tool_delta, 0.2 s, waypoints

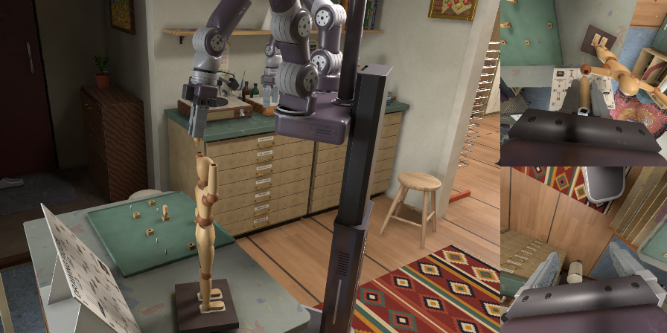R 109 440 1789, 0 100 0, -39 0 -92, 94. L -123 332 1007, -13 98 -16, 41 -9 -91, 20. Base. Camera 799, 2 39 92, 100 -4 0

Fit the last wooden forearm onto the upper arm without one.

R499500500 L501502506500500500494 B500500500
